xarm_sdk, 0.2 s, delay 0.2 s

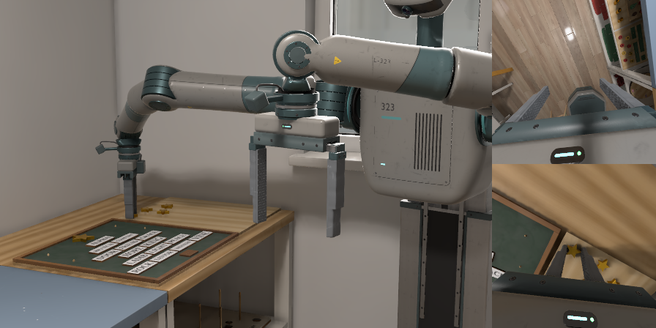R 140 -901 23, 0 0 -100, -81 -58 0, 35. L 709 92 272, 0 0 -100, 0 -100 0, 128. Camera 1659 752 572, -77 -61 -18, -62 78 0
right.set_servo_cartesian([140.1, -901.2, 23.3, 179.9, 0.1, -54.5])
right.set_gripper_position(235)
left.set_servo_cartesian([709.1, 91.7, 272.2, -180.0, 0.1, 0.0])
left.set_gripper_position(850)

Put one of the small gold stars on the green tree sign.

right.set_servo_cartesian([140.8, -900.3, 33.0, 180.2, -0.2, -54.4])
right.set_gripper_position(216)
left.set_servo_cartesian([709.0, 91.4, 272.3, -179.9, 0.1, 0.0])
